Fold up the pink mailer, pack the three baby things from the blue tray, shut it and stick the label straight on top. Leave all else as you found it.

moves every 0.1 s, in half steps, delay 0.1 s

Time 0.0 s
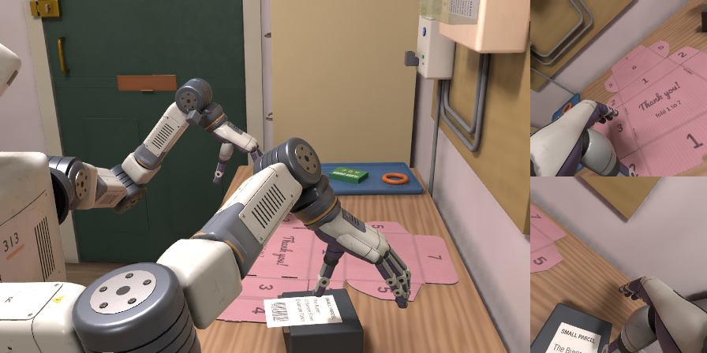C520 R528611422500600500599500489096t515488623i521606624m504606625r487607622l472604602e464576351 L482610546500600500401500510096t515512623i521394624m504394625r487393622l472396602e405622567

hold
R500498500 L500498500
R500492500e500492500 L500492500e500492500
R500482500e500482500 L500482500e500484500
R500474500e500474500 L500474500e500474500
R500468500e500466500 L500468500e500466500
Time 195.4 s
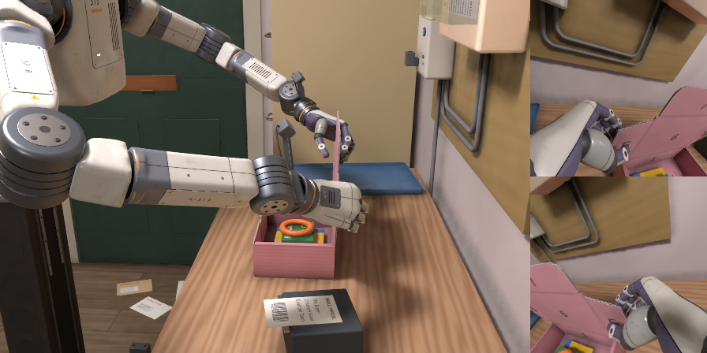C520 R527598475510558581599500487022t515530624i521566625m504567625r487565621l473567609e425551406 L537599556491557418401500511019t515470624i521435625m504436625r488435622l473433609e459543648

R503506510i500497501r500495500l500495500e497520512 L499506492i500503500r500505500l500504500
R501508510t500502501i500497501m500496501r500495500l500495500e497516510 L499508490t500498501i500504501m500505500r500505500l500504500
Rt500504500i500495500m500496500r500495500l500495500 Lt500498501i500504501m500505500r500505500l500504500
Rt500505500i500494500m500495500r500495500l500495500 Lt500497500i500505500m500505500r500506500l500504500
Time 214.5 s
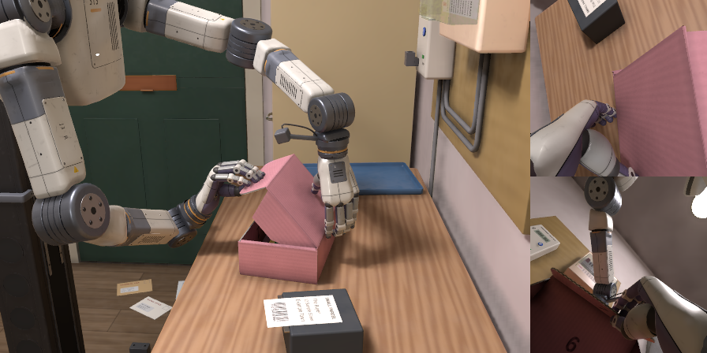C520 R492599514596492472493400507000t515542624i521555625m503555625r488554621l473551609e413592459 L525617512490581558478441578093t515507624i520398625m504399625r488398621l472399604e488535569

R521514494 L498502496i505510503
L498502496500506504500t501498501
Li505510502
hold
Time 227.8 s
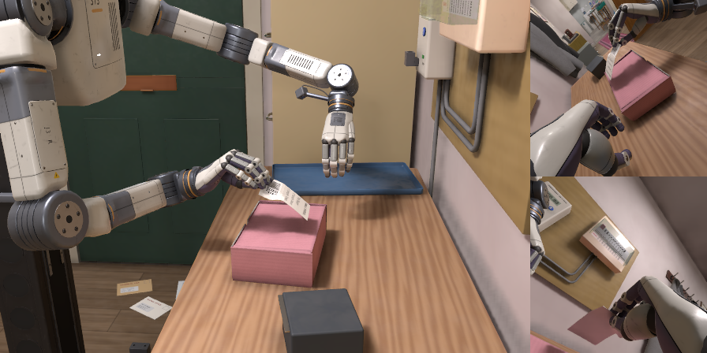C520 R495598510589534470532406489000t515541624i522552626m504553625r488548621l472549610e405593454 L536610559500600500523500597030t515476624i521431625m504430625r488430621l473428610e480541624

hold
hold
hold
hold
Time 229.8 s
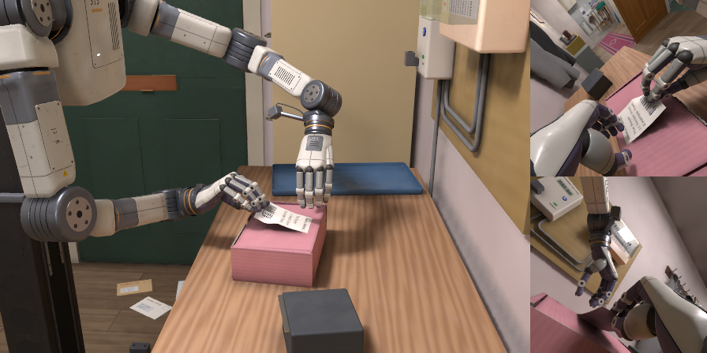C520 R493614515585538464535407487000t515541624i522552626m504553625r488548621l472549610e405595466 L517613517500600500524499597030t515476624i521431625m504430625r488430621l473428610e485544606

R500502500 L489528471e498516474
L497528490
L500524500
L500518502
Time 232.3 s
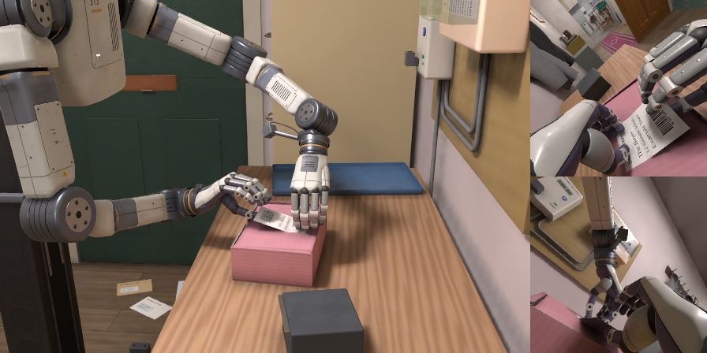C520 R493614515585538464535407487029t516522624i521566626m504565625r488566621l472568609e404595465 L514620509500600499523500597020t515468623i521433625m504433624r488430621l473428610e485548599

R477500508t499504500 Lt500509502i500495501
R477502506t499505500 Lt499509501i500494501m500496501
R480502504 Lt498508501m500499500
R475498506t499504500
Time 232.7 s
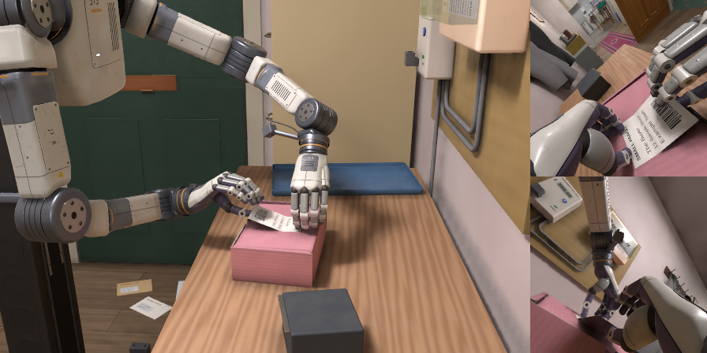C520 R488614516585538464535407487025t515526624i521565626m504565625r488566622l472568609e402595465 L514620509500600500523500597029t516475624i521430625m504430625r488430621l473428610e485548599

R467498509502500502500 Li499498501
R461506512503496508500 Lt499501500
R461518508506492517500 Lt499500500m500501500
R469530505510488525500 Lt500497500i500502500
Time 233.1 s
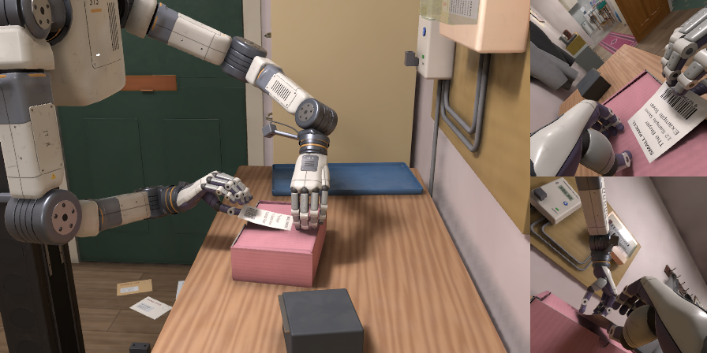C520 R482615518584541466539409486022t514529624i521565626m504565625r488566622l472568609e398596465 L514620509500600500523500597032t515477624i520429626m504430625r488430621l473428610e485548599

R476538502511486531500 Lt501492499i500505499m500502500
R480542502513484533500 Lt501488498i500507499
R482544502513484533500 Lt500490498i500506498m500502499
R494544499513490531500t500498500 Lt500496499i500502499
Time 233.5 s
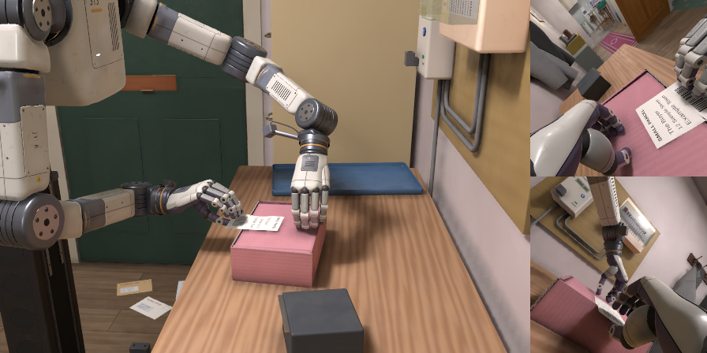C520 R477622519578558476556419485020t515530624i521565626m504565625r488566622l472568609e392595460 L515620509500600500523500597025t516473624i521433625m504432625r488430621l473428610e485548599

R506542497509494529500e503496486 Lt499508502i501497501m500498501
R514530497506498519500t501499500 Li501495502
R516516498503498510500 Lt499510502m500497502
R512508497 Lt499509501i500495501m500497501
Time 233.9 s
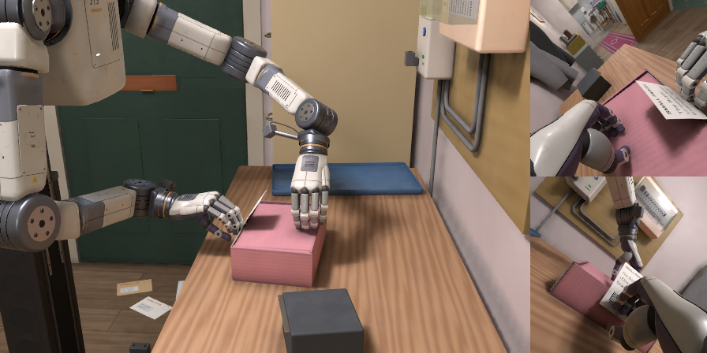C520 R476630519566573485571432483022t515528624i521565626m504565625r488566622l472568609e392594456 L515620509500600499523500597022t515470624i521434625m504432625r488430621l473428610e485548599

Lt499509501
Rm500502501 Li500495501m500497501
Lt500506501i500495500
Rm500503501
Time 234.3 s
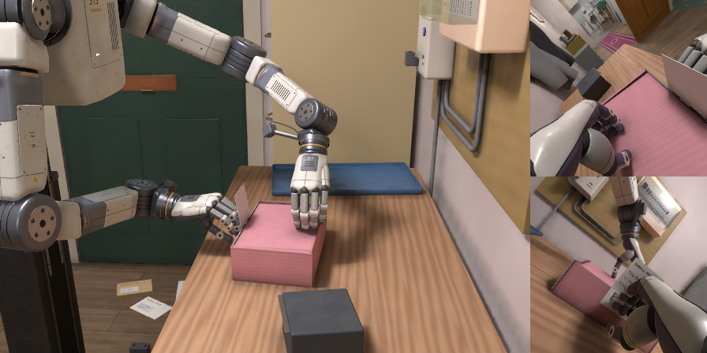C520 R477631519565574485572433483021t515528624i521565626m504564625r488566622l472568609e393594456 L515620509501600500523500597030t515476624i521431626m504431625r488430621l473428610e485548599

L500510502m499497501
Li500499500
Rm500504501 L500502504i500502500
L500490504t501504501i500503500
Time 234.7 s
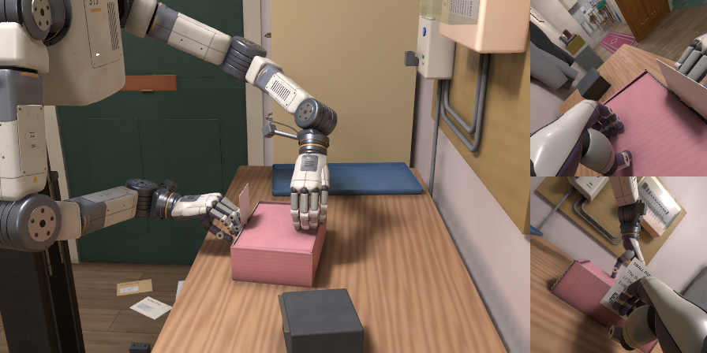C520 R477631519565574485572433483021t515528624i521565626m504564625r488566622l472568609e393594456 L514620509501600500523500597033t514477625i521427625m504431625r488430621l473428610e485548599

L500472504500496502500t501496500i500501500m501501500l500501500
Rm500503501 L498456504500490500500t501487497i500503499m501505498
Rm500503501 L491452507502480500500t501483496i500506499m501506498r500501500l500501500
L487458511504470500500t499500500i500502500m500501500e509460535
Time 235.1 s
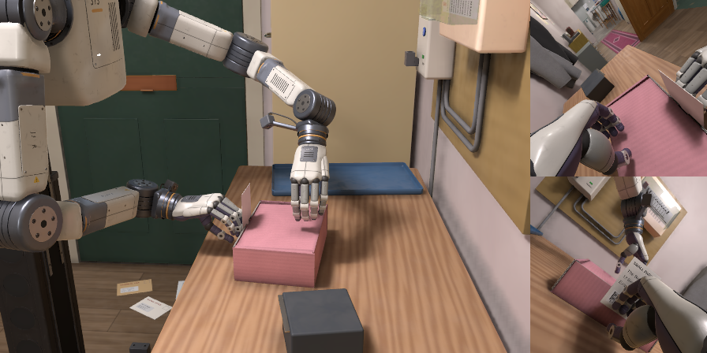C520 R478631518565574485572433483022t515528624i521565626m504566625r488566622l472568609e393594456 L514614510500600500518500598024t516471624i521431625m504432625r488430621l473429610e485545602

L485464515504464500500t499504501i500499500r500502500l500501500
L485468515504462500500t499507502i500499501
Rm500501500 L485468515504460502500t500499500i500501500m500501500l500502500
L485468515504460500500t501494499i500504500
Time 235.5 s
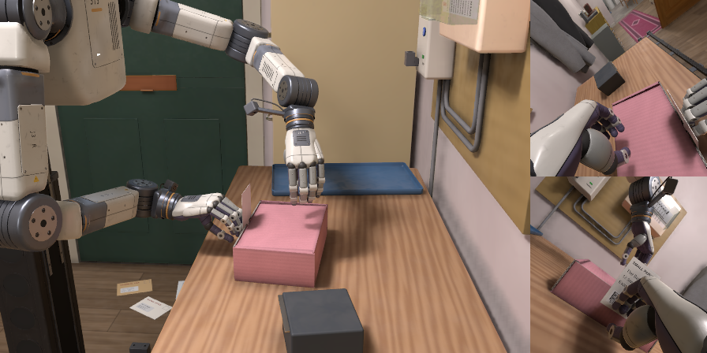C520 R478631518565574485572433483023t515528624i521565626m504566626r488566622l472568609e393594456 L511607513500600503493497600025t515473624i521432625m504432625r488432621l473429610e486538609

L485470515506460501500t500501500i500501500
L483472512506460503500
L481478508504460502500t500504501
L476486504504460504500
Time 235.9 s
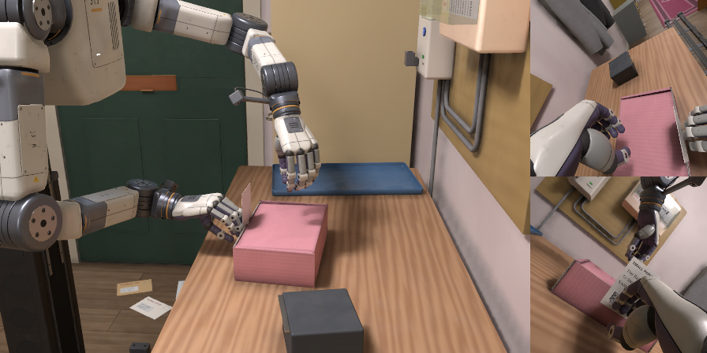C520 R478631518565574485572433483023t515528624i521565626m504566625r488566622l472568609e393594456 L507601516498600506466493594023t515472624i521434625m504434625r488432621l473431610e486534614

R502500500 L474494500504460504500e500506496
Rm500500501 L472498497504460504500
L470500497504460504500
L470500497503462506500
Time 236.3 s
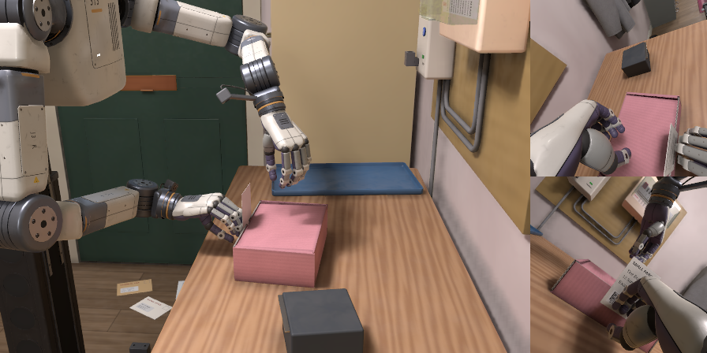C520 R478631519565574485572433483022t515528624i521565626m504566626r488566622l472568609e393594456 L502599516493599507442490581024t515473625i521434625m504434625r488432621l473431610e486535614

Rm500501500 L472498497504462504500
L472500497506460505500
L470500497506460505500
Rm500501500 L470500497504462504500
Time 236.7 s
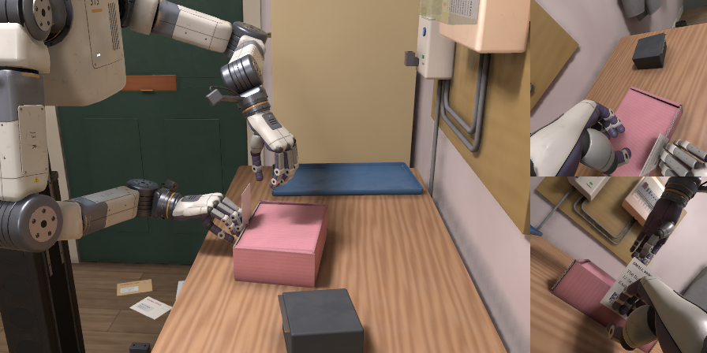C520 R478631519565574485572433483022t515528624i521565626m504565626r488566622l472568609e393594456 L496599515488599508422486561024t515473625i521434625m504434625r488432621l473431610e486539611

L472498497504462504500e503512472
L472498497504460504500
L472502497504462504500
L472508499504466504500
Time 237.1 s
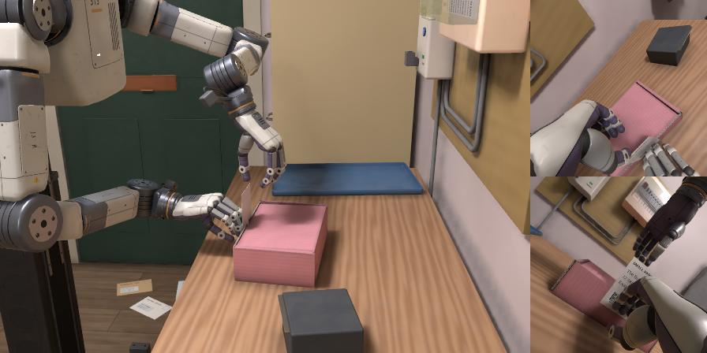C520 R478631519565574485572433483022t515528624i521565626m504565625r488566622l472568609e393594456 L490599515484598506410483541024t515473625i521434625m504434625r488432621l473431610e486543605

L476512500504476504500
Rm499502500 L484518500502486502500
L490518501
hold
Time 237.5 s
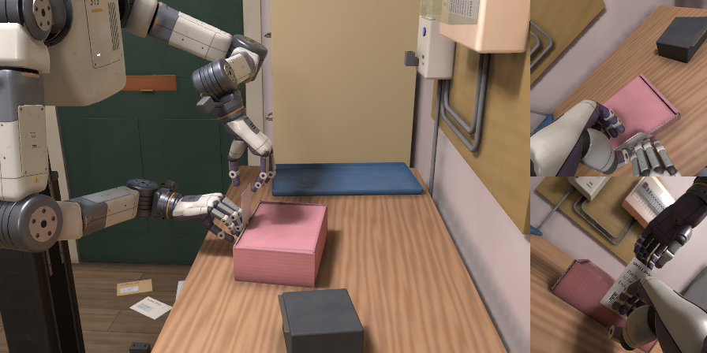C520 R478631519565574485572433483022t515528624i521565626m504565625r488566622l472568609e393594456 L485601515480598504405480523024t515473625i521434625m504434625r488432621l473431610e485547601

hold
hold
Rm500501500 L500506500500500496500t500499500i500501500r500504500l499503500
L500512502499498492500t500494499i500502500m500501500r500507500l499506500
Rm501501500 L498518502497498488500t500494500i500505500m500504500r500504500
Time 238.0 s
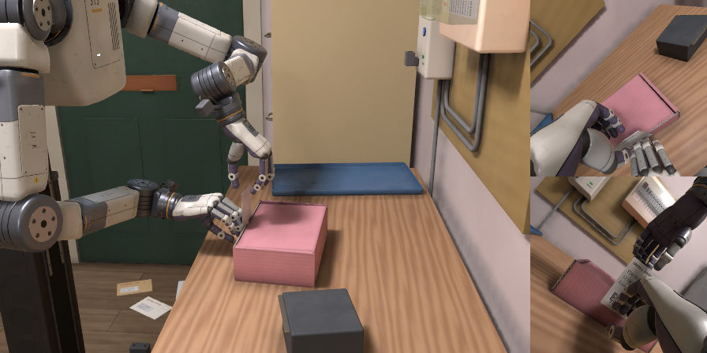C520 R478631519565574485572433483022t515528624i521565626m503565625r488566622l472568609e393594456 L485602515481598505405481523024t515473625i521434625m504434625r488433621l473432610e484548601

L498518502497500486500i500505500m500504500r500505500l500507500
L498514502497500490500t500497500i500505500m500505500r500505500l500507500
Rm500502501 Lt500496500i500505500m500505500r500505500l501507500
Lt500495500i500505500m500505500r500505500l501507499
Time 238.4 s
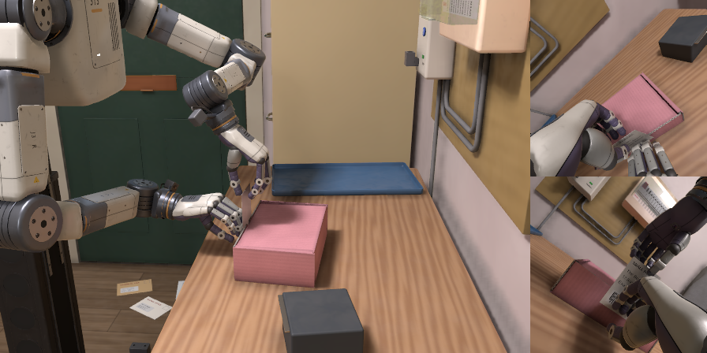C520 R478631518565574485572433483022t515528624i521565626m504565625r488566622l472568609e393594456 L485606515489599503403489522013t515467624i521440625m504438625r488441622l472440610e483550601

L500502500t500496500i500506500m500505500r500505500
Lt500495500i500506500m500505500r500505500
R498500500 Lt500495500i500505500m500505500r500504500
R488498501 Lt500495500m500505500
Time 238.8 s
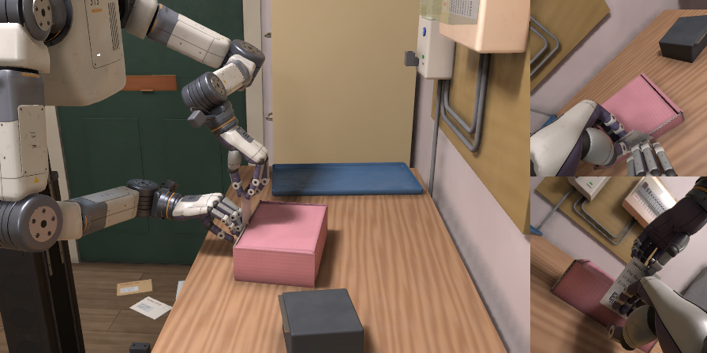C520 R478631519565574485572433483022t515528624i521565626m504566625r488566622l472568609e393594456 L485606515490599502403489522003t515463624i521445626m504444625r488446622l473447609e483551601

R474496503 Lt500497499i500503499m500500499r500504500l500503500
R457494506m500499500 L498498500500500502500t500493497i499505498m500500499
R449492505 L494496501502500504500e504492498
R459492504 L490492503501500506500t500492497i500506498m500503499r500502500l500502500
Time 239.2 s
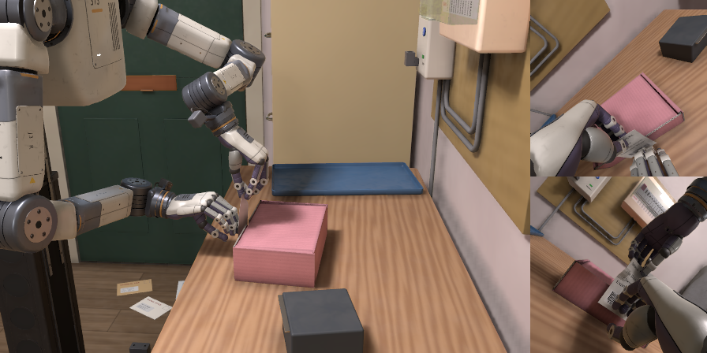C520 R475631519565574485572433483023t515528624i521565626m504567626r488566622l472568609e390594456 L485606515489599502403489522000t515460625i521448626m504447625r488451622l473449609e483551601

R474496502 L488490503503500508500
R488498501 L488486503501500508500
L490480503501500506500
L492476503
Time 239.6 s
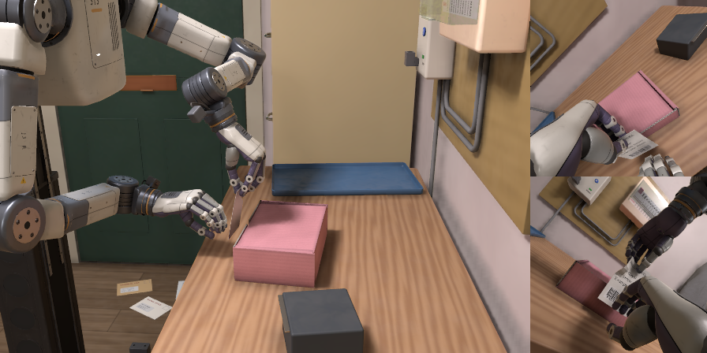C520 R467629520565574485572433483022t515528624i521565626m504566626r488566622l472568609e386593455 L482604516484599504404484522000t515460624i522449626m504447625r488453622l473451609e484549601

L494478501
L496486500
L498494500
hold
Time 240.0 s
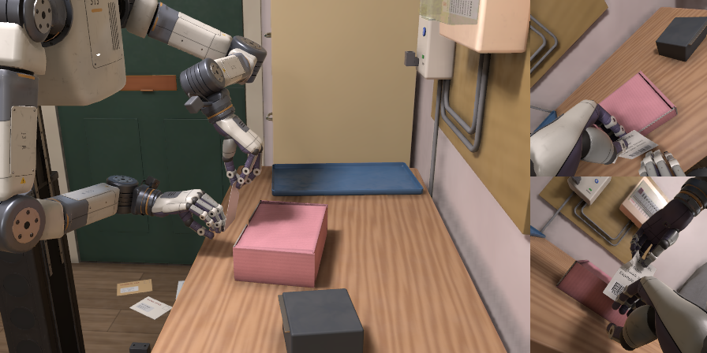C520 R467629520565574485572433483022t515528624i521565626m504566626r488566622l472568609e386593455 L481600516483598504404483522000t515460624i522449626m504447625r488453622l473451609e484548601

hold
L506488499502500504500
Ri500499500r500498500l500497500 L512474497503500510500
R502492500500500504500t500504499i500497499m500498499 L525464494504500516500
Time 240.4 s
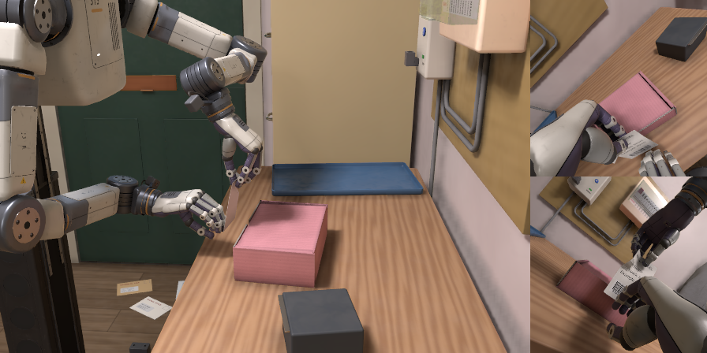C520 R467629520565574485572433483022t515528624i521565626m504566626r488566622l472568609e386593455 L481599516482598504404482522000t515460624i522449626m504447625r488453622l473451609e485548601

R506482499501500510500t500504500i500495500m500495500r500496500l500496500 L537464491506500523500
R513464493506500523500i500495500m500495500r500496500l500496500 L553476489507500531500e515468487
R517450490509500531500t500502501m500496500 L566490486509500537500e512476479
R523446490509500535500t500501500m500499500 L572504485508500539500e509486469
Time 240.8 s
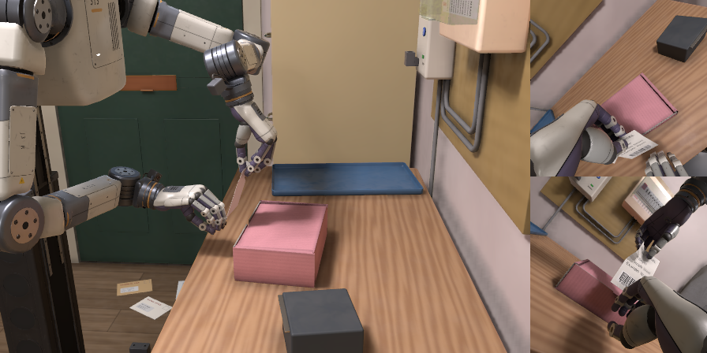C520 R467627520561578486576437483016t515532624i521562625m504562625r488562622l472564609e386593454 L486593515470595507407469521000t515460624i522449626m504447625r488453622l473451609e487542599

R527454493509500537500t500506498i500496499m500498499 L572512483509500537500
R533464493508500539500t500502500i500499500m500499500 L574516483509500537500
R535474495509500537500t500505499i499497499m500499500e542508520 L570520485509500535500
R529482495507500531500t500504499m500499500 L553518489506500525500
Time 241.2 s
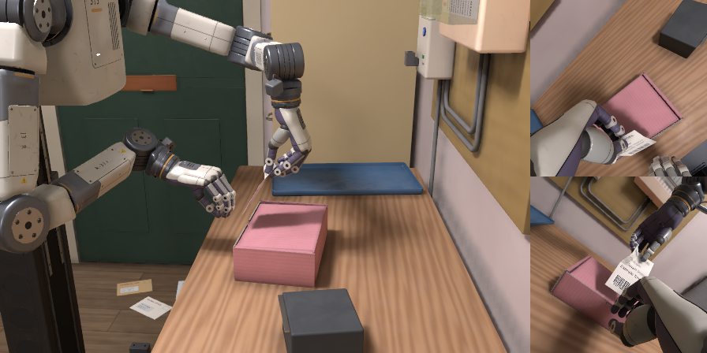C520 R472617518536593492590463479008t515536623i521557625m504559625r488560621l472562609e389594456 L501594512443581513421441518000t515460624i522449626m504447625r488453622l473451609e489540591

R520488496506500523500t500498500i500502500m500500501 L535512493505500515500
R510494499503500512500t500496501m500501500 L514504497501500506500
Lt501492498
hold
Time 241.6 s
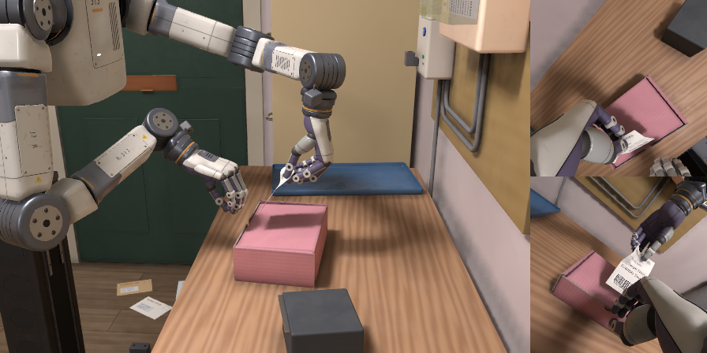C520 R476615517520598495595479478008t515536623i521558625m504559626r488560621l472562609e395595459 L509596510432572516430430516000t515460624i522449626m504447625r488453622l473451609e489540582

hold
L502502500
L500508500502498500500
L498518498504496498500
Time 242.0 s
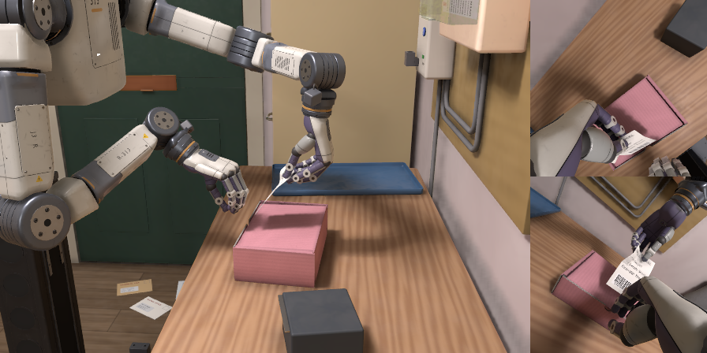C520 R476614517520598495595479478010t515535624i521559625m504560625r488560621l472562609e395595459 L509596510432572516430431516000t516460625i522449626m504447625r488453622l473451609e489540582

L496528498506496499500
L498536496508498499500
L504538496506498499500
R500500500 L511534495
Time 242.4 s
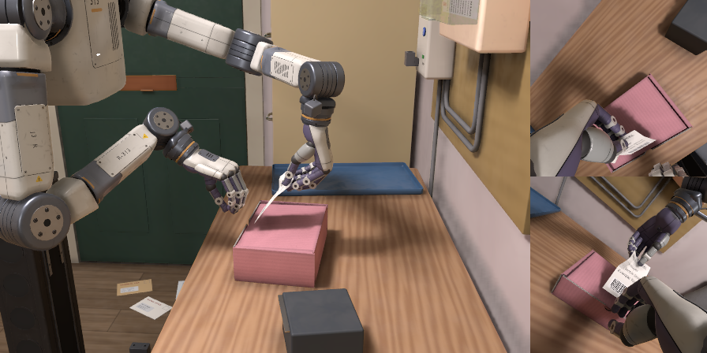C520 R476614517520598495595479478010t515535624i521559625m504560625r488560621l472562609e395595459 L508601510432572517429431512000t516460625i522449626m504447625r488453622l473451609e488542580

R504498500 L516530498
R512498499502500504500 L518528496
R535500495503500510500t500499500i500501500l500501500 L518528496
R565502492502500516500 L518530496
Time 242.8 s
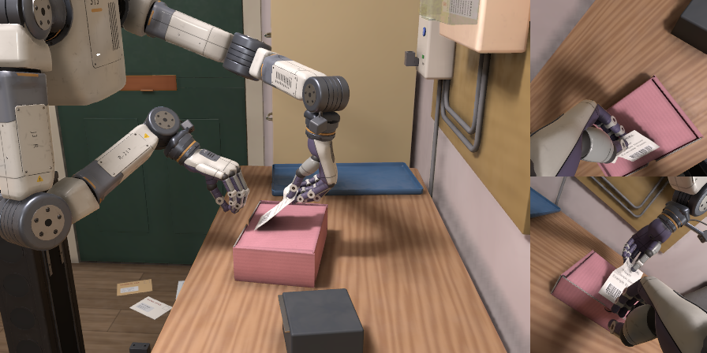C520 R477614517520598495595479478010t515535624i521559625m504560625r488560621l472562609e396595460 L511607509433572517429431511000t516460625i522449626m504447625r488453622l473451609e487544576

R587506490500500520500r500501500 L516532496
R590514488498500522500e584492524 L514532497
R565522492496500518500 L512528497
R535526495 L508526499
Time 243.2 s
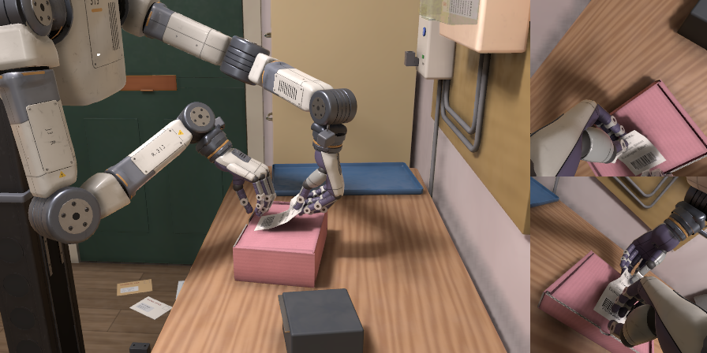C520 R492616515506600496597493478012t515534624i521560625m504560625r488561621l472563609e409594465 L514614508433572517429431511000t516460625i522449626m504447625r488453622l473451609e485545571

R510526497 L504518498
R500522498500500500500 L500508498
R500516500
Ri500501501
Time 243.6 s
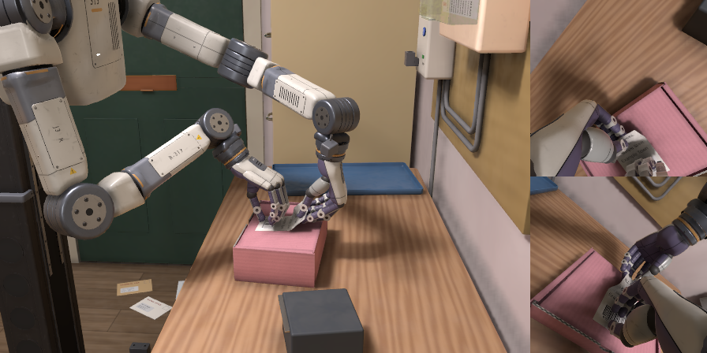C520 R496620515503600494597496478011t515534624i521559625m504560625r488561622l472563609e413593466 L516617508433572517429431511000t516460625i522449626m504447625r488453622l473451609e484546569

R498514500
hold
Rt500500501
Ri501502501
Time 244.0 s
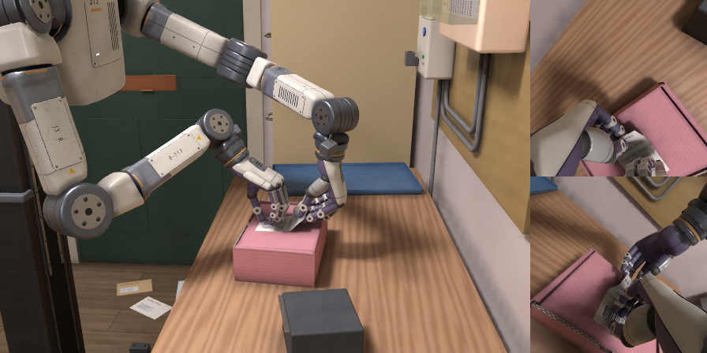C520 R496621515503600495597496478011t515534624i521559625m504560625r488561622l472563609e413593466 L515617508433572517429431511000t515460625i522449626m504447625r488453622l473451609e484546569

Rt500499501i501503501
hold
hold
R500514500t501495500i500506501m500503500r500502500l500503500 Lt503483494i498511496m500505498
